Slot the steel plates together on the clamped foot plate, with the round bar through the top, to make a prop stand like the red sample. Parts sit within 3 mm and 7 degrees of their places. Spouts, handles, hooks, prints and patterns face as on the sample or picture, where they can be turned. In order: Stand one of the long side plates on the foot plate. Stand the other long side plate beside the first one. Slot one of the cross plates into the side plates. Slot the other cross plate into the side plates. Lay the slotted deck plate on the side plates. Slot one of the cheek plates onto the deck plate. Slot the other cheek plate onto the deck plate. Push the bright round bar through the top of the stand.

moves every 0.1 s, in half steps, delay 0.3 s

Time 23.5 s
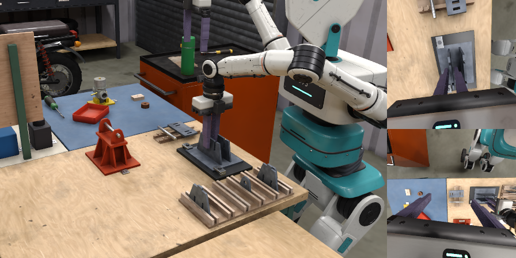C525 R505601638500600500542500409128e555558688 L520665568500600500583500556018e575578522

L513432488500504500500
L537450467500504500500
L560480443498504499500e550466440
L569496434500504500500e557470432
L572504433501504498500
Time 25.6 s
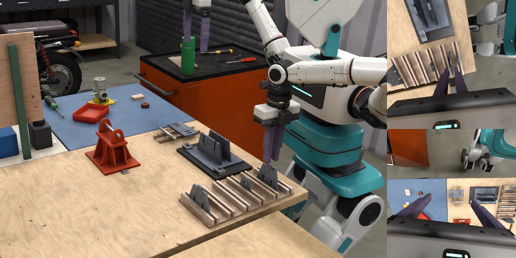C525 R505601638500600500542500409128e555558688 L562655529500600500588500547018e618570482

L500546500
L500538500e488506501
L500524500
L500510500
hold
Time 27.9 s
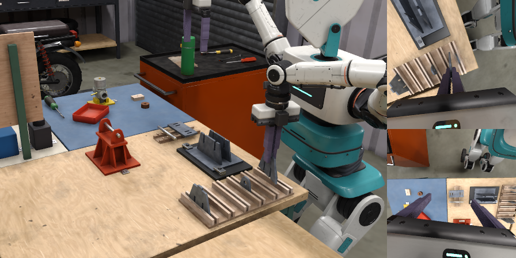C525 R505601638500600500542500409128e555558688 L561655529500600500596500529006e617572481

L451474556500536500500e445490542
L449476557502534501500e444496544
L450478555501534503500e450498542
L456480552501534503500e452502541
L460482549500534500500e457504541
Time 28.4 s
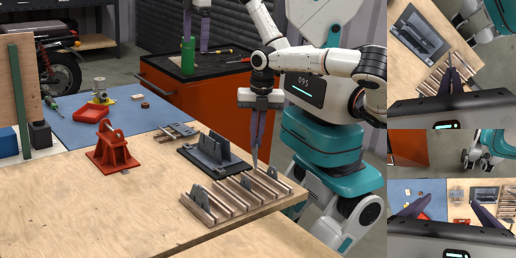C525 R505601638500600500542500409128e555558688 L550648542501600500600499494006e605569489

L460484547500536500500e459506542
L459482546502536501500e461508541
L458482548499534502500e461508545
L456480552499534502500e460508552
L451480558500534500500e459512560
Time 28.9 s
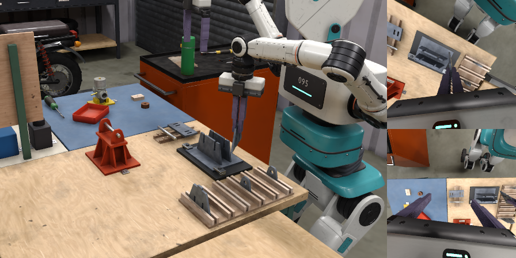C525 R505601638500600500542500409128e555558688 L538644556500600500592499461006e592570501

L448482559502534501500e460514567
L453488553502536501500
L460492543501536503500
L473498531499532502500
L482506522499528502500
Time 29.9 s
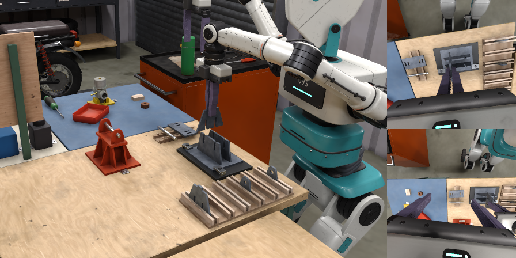C525 R505601638500600500542500409128e555558688 L519642577500600500556500417006e574578527

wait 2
L500506500
L500516500
L500524500
L500530500
L500542500
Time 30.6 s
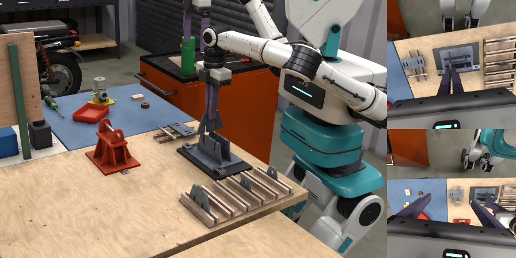C525 R505601638500600500542500409128e555558688 L519644577500600500556500417006e574580526

L500550500
L500550500
L502542501e496512494
L503530499e497506496
L500518500e499506497
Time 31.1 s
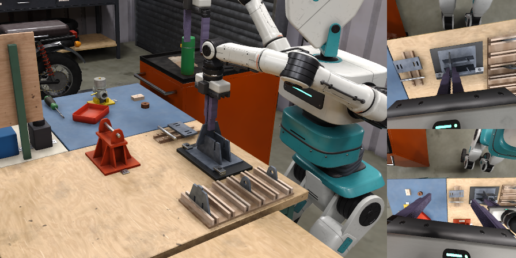C525 R505601638500600500542500409128e555558688 L519655577500600500556500417006e572584524

L500508500e501504498
L500502500500500500500
hold
hold
L500498500
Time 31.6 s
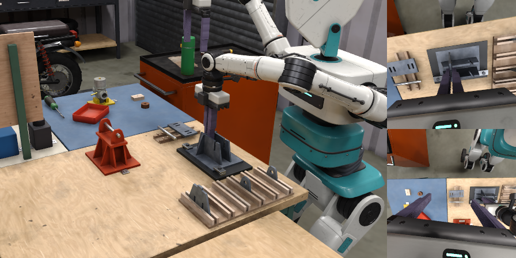C525 R505601638500600500542500409128e555558688 L519663577500600500556500417006e571587523

hold
hold
hold
L500500500500500500512
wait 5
L500484500
L500468500500498500500
L501458498500492500500
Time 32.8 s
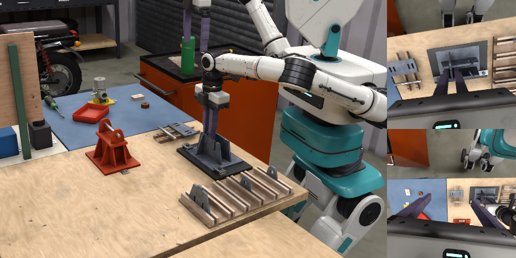C525 R505601638500600500542500409128e555558688 L519663577500600500556500417018e571587523

L502456496500482500500
L498470486500472500500
L495486470500466500500
L494496450500464500500
L493498434500464500500
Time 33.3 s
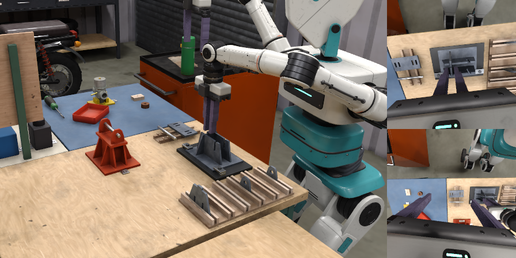C525 R505601638500600500542500409128e555558688 L519654577500600500562500421018e573583524

L491500419500466500500
L490502410500468500500e522494453
L490502417500466500500
L492500427500464500500
L492502431500464500500
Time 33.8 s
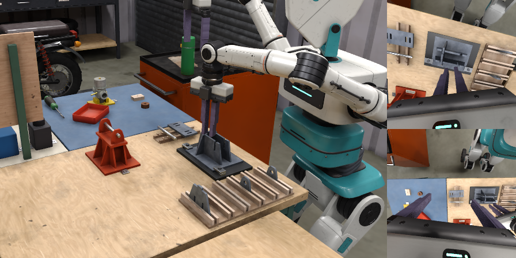C525 R505601638500600500542500409128e555558688 L518652562500600500584500446018e576581515

L490502430498462499500
L490502430498462499500
L492502431500464500500
L492504431500464500500
L492504431500464500500
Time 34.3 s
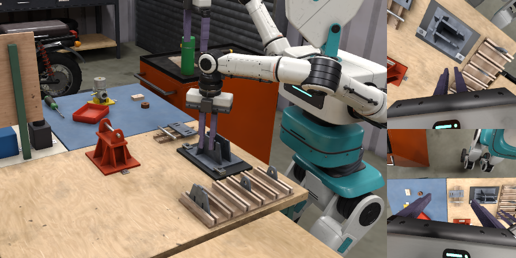C525 R505601638500600500542500409128e555558688 L515653541500600500598500478018e581581505

L492502431497464501500
L491502433497464501500
L491502433500464500500e507502490
L492502431500462500500
L490500430500462500500
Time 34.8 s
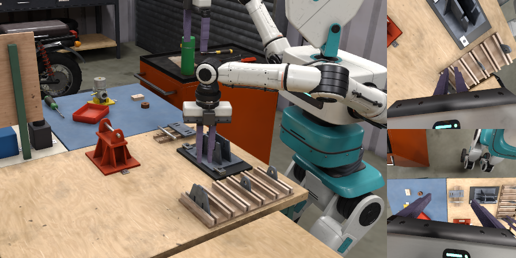C525 R505601638500600500542500409128e555558688 L513654521500600500599500513018e585583498

L493502434500466500500
L494504445498472499500
L496502460497478501500
L496500480499488502500
L499500493
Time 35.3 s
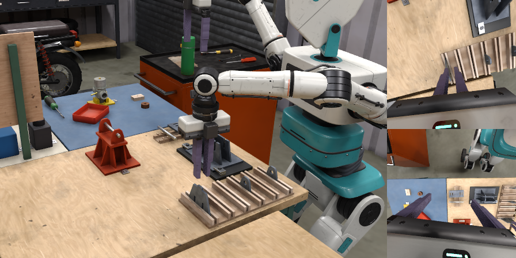C525 R505601638500600500542500409128e555559688 L511654502500600500588500547018e586585495

hold
hold
hold
L499512502
L498526504
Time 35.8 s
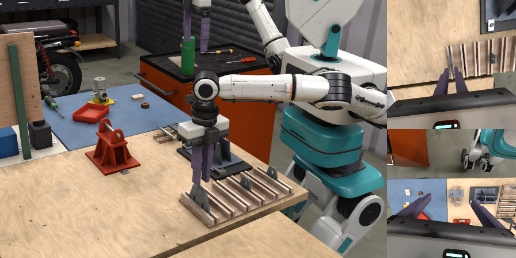C525 R505601638500600500542500409128e555559688 L510655497500600500583500556018e585586495

L499540502
L500544500
L500538500
L500524500
L502512501
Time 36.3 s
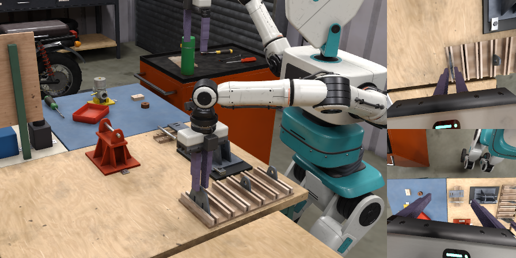C525 R505601638500600500542500409128e555559688 L510661497500600500583500556018e585588494

hold
hold
L500498500500500500482
hold
hold
hold
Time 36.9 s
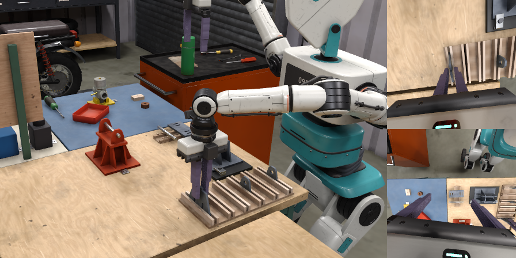C525 R505601638500600500542500409128e555559688 L510666497500600500583500556018e585591493

hold
hold
L497484501
L497466501500502500500
L501458503500514500500
L502462505500526500500
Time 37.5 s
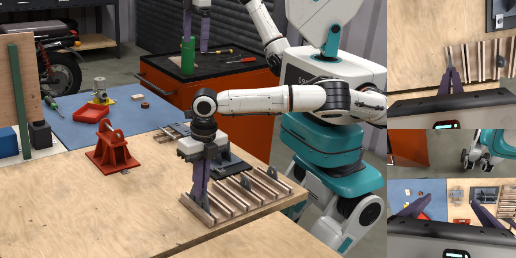C525 R505601638500600500542500409128e555559688 L510666497500600500583500556006e585591493

L503468517499534502500
L507478530500536500500
L513480545500538500500e507478504
L517478560500538500500e508474506
L521476573500536500500e507476508
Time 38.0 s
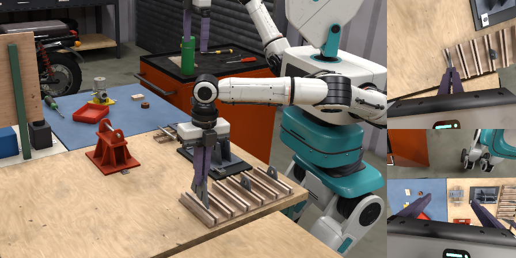C525 R505601638500600500542500409128e555558688 L511657500500600500593500538006e585588494

L522476581500534500500e505478512
L519478573501534498500e502482514
L517480564501536498500e498486513
L515484559500536500500e498488513
L515484559500536500500e497488514
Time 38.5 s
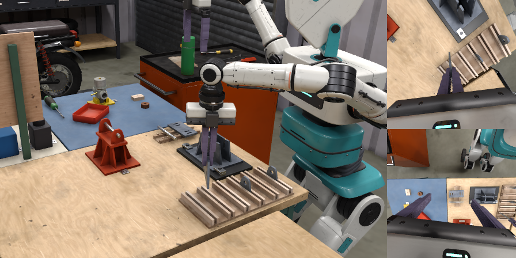C525 R505601638500600500542500409128e555559688 L516651518499600499600501503006e588582496

L517482560501536498500e495492515
L517482560503538499500e495490515
L515484559502538501500
L516482562500536500500
L518480572500534500500
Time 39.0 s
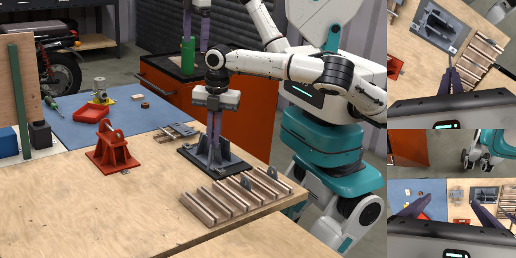C525 R505601638500600500542500409128e555558688 L520647535500600499595500469006e586578500

L520480580500534500500
L520482575500536500500
L519484564500536500500
L514490547501536498500
L510496534501534498500
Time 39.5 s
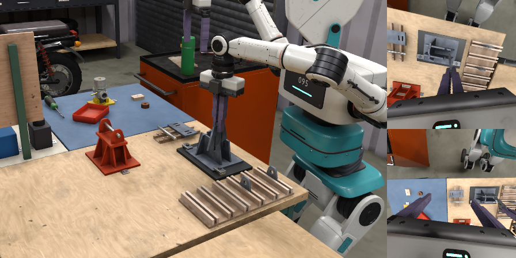C525 R505601638500600500542500409128e555558688 L525642555500600500578500438006e584575507

L504508520502524501500
L503514508502514501500
L502510501
L500502500
hold
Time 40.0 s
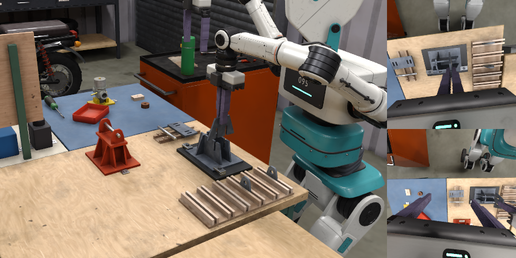C525 R505601638500600500542500409128e555558688 L528642565500600500557500418006e581576511

hold
hold
L500506500e503496504
L500516500
L500524500
L498532499
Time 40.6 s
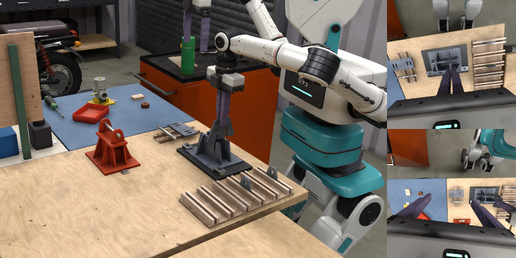C525 R505601638500600500542500409128e555558688 L528644565500600501556501417006e581577511

L498542499
L500550500
L502550501
L500544500
L500530500
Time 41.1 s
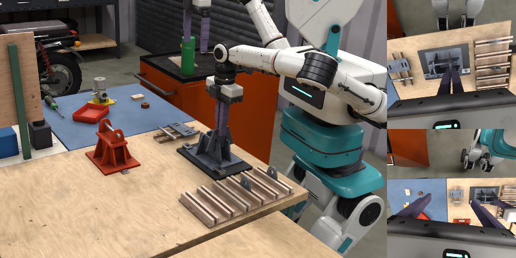C525 R505601638500600500542500409128e555559688 L527653565500600500556500417006e579579510

L500518500
L500508500
hold
hold
L500498500500500500500
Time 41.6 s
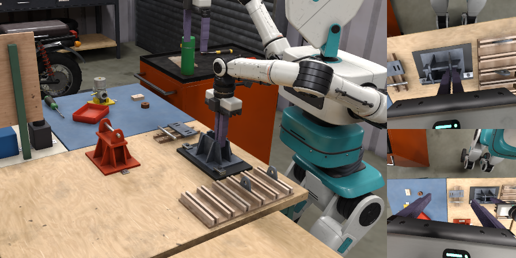C525 R505601638500600500542500409128e555559688 L527663565500600500556500417006e577584509

hold
hold
hold
L500500500500500500512
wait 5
L500484500
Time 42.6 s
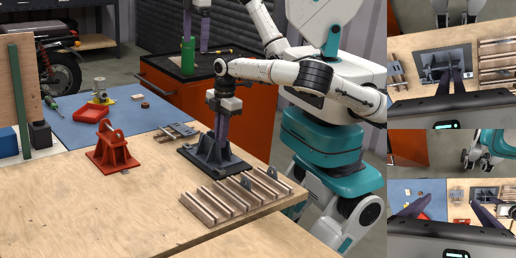C525 R505601638500600500542500409128e555559688 L527663565499600500556500417018e577584509

L500468500
L500458500500492500500
L501460498500482500500
L504472497500472500500
L507488495501464498500
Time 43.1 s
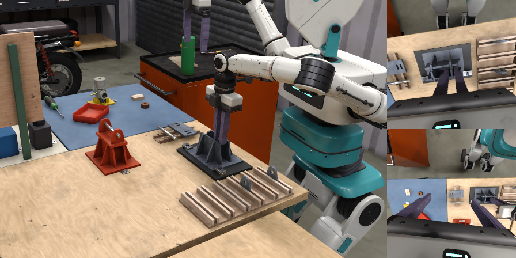C525 R505601638500600500542500409128e555559688 L528658565499600500557500418018e578583509

L514498489501462498500
L519500485500462500500
L525498481500462500500e523478485
L531500478500464500500
L538502474500464500500
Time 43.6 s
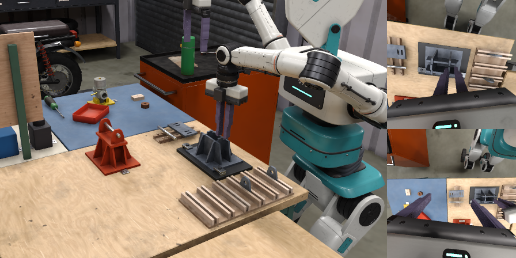C525 R505601638500600500542500409128e555559688 L530653563500600500579500439018e581579509

L542504470500462500500
L549504464500464500500
L552506464501464498500
L547506465499464497500
L540504469498466499500
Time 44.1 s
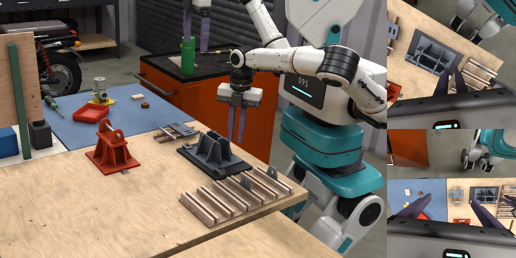C525 R505601638500600500542500409128e555559688 L540654556499600500596501471018e589573502

L543506468500466500500e541484476
L549508464500464500500e549484473
L547508465501462498500
L542508470501462498500
L536508473498462499500
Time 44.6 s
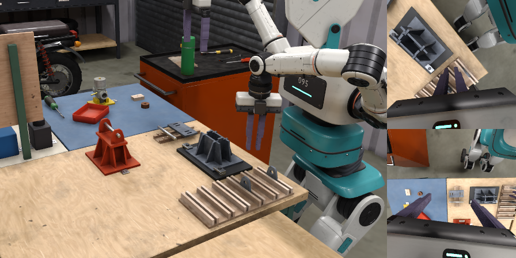C525 R505601638500600500542500409128e555559688 L553655546499600500600501505018e601570493

L531508478498464499500
L525508481500464500500
L519508485500464500500
L514510489501468498500e513492500
L510510494501476498500
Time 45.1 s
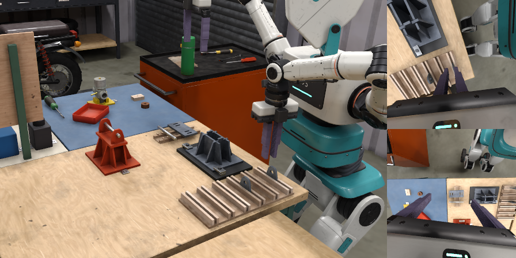C525 R505601638500600500542500409128e555559688 L563658539500600500592501540018e612568487

L506508496498488499500
hold
hold
hold
hold
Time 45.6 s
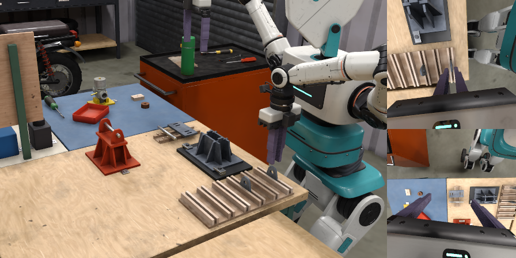C525 R505601638500600500542500409128e555558688 L567660537500600499581500559018e616567486

hold
R500500504500502500500
R499500511499506502500
R499500520499512502500
R497500528499516502500
R498500535498518504500
R499500542498522504500
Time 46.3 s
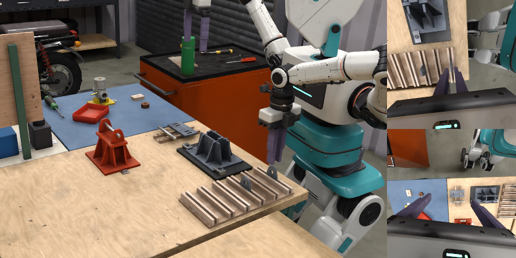C525 R505601640499600500539500408128e556559689 L566660537500600499581500559018e615567486

R499502547497528505500e524510528
R499506551497530505500
R502508555497534505500
R502514557496536503500
R503518560495538502500
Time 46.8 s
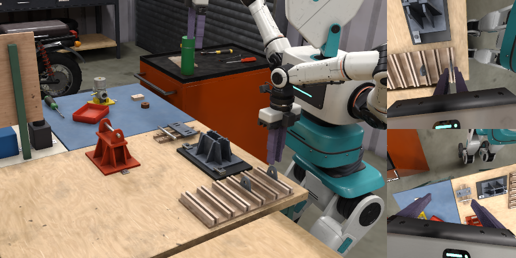C525 R505601651495600498518499402128e560562696 L566660537500600499581500559018e615567486

R504524558492540503500e526536542
R505530556492540503500e526540542
R506536550491540500500e520546539
R503542542489540499500e515550537
R503546535490540497500e510556534
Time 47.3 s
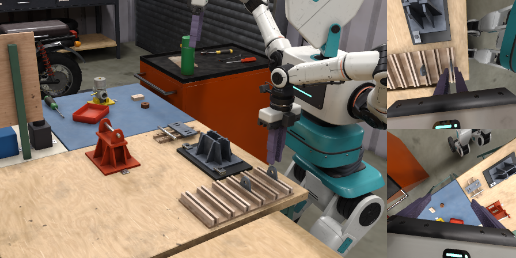C525 R506606667491599494482492402128e567570708 L566660537500600499581500559018e615567486

R501550525490540497500e503560530
R498554513488536496500e497564528
R494560495487530495500e482574522
R487568469484522492500e461586514
R481568441480514490500e444586501
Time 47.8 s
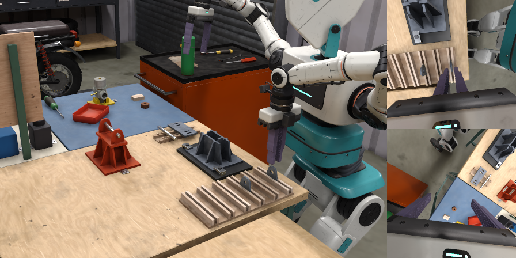C525 R506619676489599487446483418128e571586718 L566660537500600499581500559018e616567486

R479562418482508491500e429586489 L498500499
R482550402486502493500e421576474
R488536400488500492500e428558466 L500500500
R494528414490498488500e443532467 Le499496502
R497520427491498487500e454514472
